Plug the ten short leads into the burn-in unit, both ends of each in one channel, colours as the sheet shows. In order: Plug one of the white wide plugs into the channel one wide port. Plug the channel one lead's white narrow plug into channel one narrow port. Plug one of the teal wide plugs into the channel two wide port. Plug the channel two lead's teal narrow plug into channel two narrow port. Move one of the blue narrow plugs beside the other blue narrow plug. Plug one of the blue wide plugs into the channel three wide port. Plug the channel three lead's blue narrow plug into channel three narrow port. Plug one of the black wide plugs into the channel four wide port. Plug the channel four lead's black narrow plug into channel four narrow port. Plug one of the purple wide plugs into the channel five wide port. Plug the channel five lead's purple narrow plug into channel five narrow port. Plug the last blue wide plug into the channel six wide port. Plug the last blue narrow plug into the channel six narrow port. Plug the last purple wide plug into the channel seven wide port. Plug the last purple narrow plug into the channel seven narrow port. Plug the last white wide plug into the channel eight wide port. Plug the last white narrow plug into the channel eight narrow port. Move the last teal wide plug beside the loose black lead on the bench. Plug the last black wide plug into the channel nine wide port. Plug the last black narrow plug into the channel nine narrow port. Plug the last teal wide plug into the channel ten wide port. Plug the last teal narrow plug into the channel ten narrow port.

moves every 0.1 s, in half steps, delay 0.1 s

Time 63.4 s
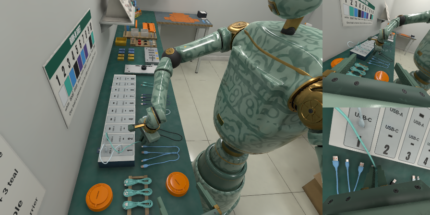C542 R491670379472595513448474581009e518589437 L524624300463521591593500537110e614611267

R478436503472526539500
R465450500470526542500
R452464499468524540500
R442480497468524540500
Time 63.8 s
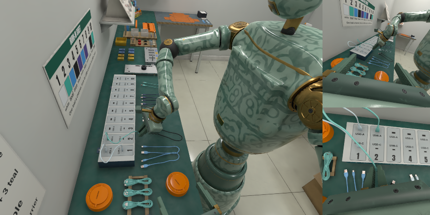C542 R485656379444583500473482594009e516585447 L524624301463521591593500537110e614611267

R433492495470522538500e507526505
R437510494476516530500e509526494
R447524494484510520500e509526488
R469526497492504510500e508520488
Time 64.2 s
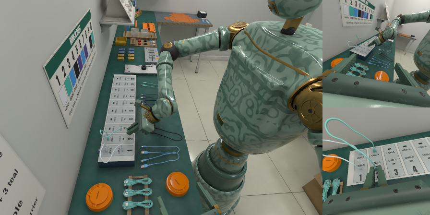C542 R472656378425566495489496599009e518590446 L524624301463521591593500538110e614611267

R485524499
R496514501
hold
hold
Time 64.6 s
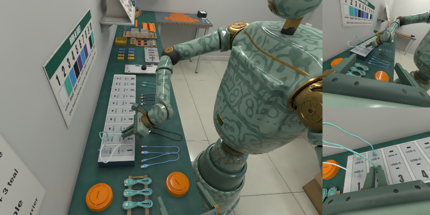C542 R469660378423564494490497599009e518592445 L524624301463521591593500537110e614611267

hold
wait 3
R502506500
R502512500
R502514500
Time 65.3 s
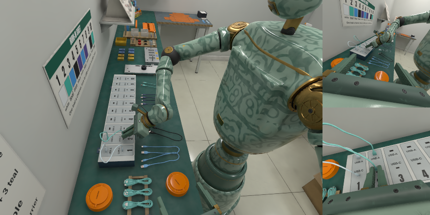C542 R469661378424564494490497599009e518592445 L524624301463521591593500537110e614611267

R500512500
R500512500
R500514502
hold
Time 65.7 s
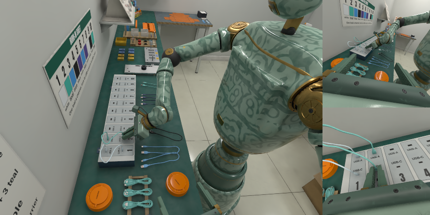C542 R469662378423563494490497599009e519594444 L524624301463521591593500537110e614611267

R500514502500500498500
hold
hold
R500508500
R500512500
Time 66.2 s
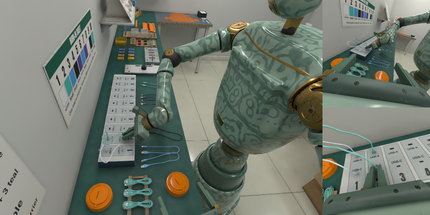C542 R469663378423563494490498599009e519594444 L524624301463521591593500537110e614611267

R500516500
R500520500
R500520500
hold
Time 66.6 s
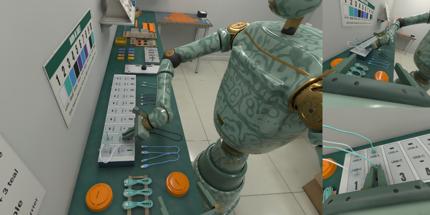C542 R469664378422562494490498599009e520595444 L524624301463521591593500537110e614611267

hold
R500512500
R500504500e496492499
R500502500
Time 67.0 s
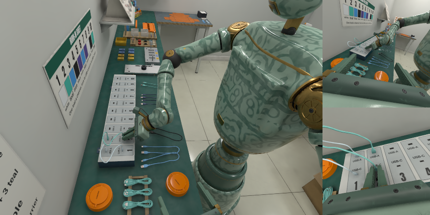C542 R469664378422562494490498599009e520595444 L524624301463521591593500537110e614611267

hold
hold
R500502500500500500510
R500502500500500500508
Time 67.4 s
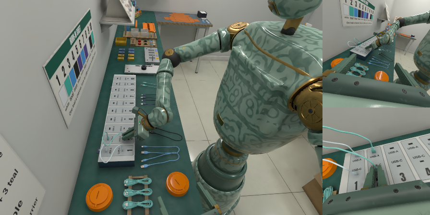C542 R469664378423563494490498599011e519594444 L524624301463521591593500538110e614611267

hold
hold
R511490502
R528478504502498500500
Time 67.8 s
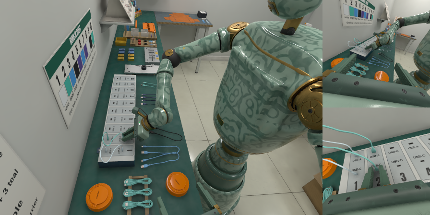C542 R469664378423563494490497599017e519594444 L524624301463521591593500538110e614611267

R552460505512492499500
R576444501525480501500e489470513
R584442497539466501500e485458499
R572454494551454501500e484454485
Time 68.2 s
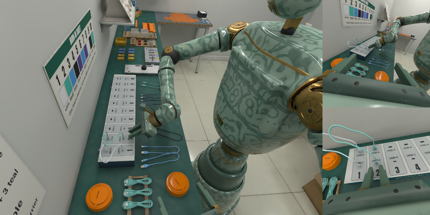C542 R481655378424564493480486597017e517589447 L524624301463521591593500537110e614611267

R555470490560448501500e486454476
R540480487562444502500e489454468
R531484485560442503500e492454465
R527490484558442501500e494456466
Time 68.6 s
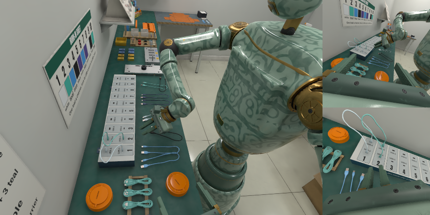C542 R492649375426567492448450569017e515579441 L524624301463521591593500537110e614611267

R525492482558442501500
R523494483556442502500
R519494483556442504500
R517494484556440504500
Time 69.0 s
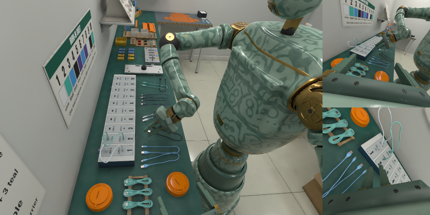C542 R496647372429570491430432524017e514573436 L524624301463521591593500537110e614611267

R517496484554440504500
R517498484552438505500e505462470
R514500482552438505500
R514504482553436506500
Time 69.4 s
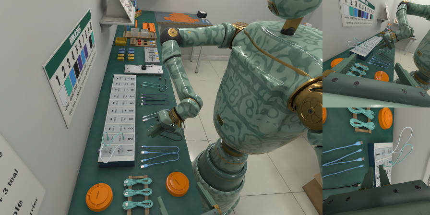C542 R500647368432573488437434459017e516564428 L524624301463521591593500537110e614611267

R513508485551436507500
R511510485551436509500e505502485
R509516484549436509500e504514489
R507526484548436512500e503530493
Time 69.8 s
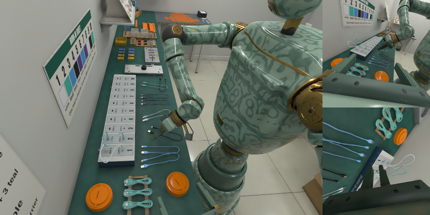C542 R502649364435574486469457415017e517563424 L524624301463521591593500537110e614611267

R501540485546436514500e501550504
R497558486545436516500e502570510
R489570488538444516500e507582513
R485574489530456514500e511584512
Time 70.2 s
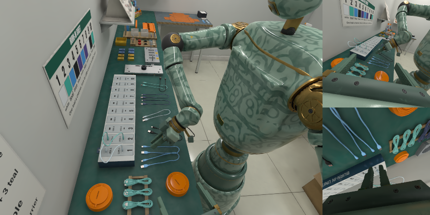C542 R502657361435574482509484402017e517572424 L524624301463521591593500538110e614611267

R486566491521470510500e513576513
R488546494510484506500e512554509
R493524497e508528506
R498510498
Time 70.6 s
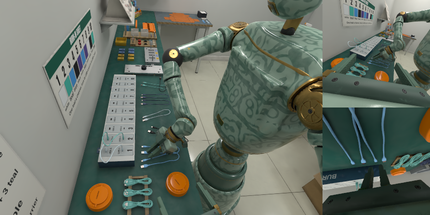C542 R499670360434573480532502405017e520586426 L524624301463521591593500538110e614611267

hold
hold
hold
hold
R491506498
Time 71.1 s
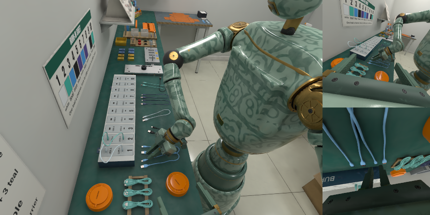C542 R499671359434572479532502405017e520588426 L524624301463521591593500537110e614611267

R482514494500500502500e507520503
R477520491e512532506
R478522493e511528502
R485518495
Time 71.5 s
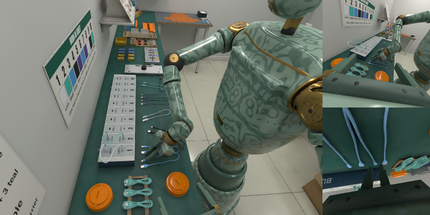C542 R496674358434572480532503405017e521592426 L524624301463521591593500538110e614611267

R491514496
hold
hold
hold
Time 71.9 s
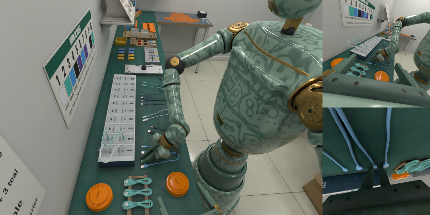C542 R493677357434572480532503405017e523594426 L524624301463521591593500538110e614611267

hold
R500500500500500500483
hold
hold
hold
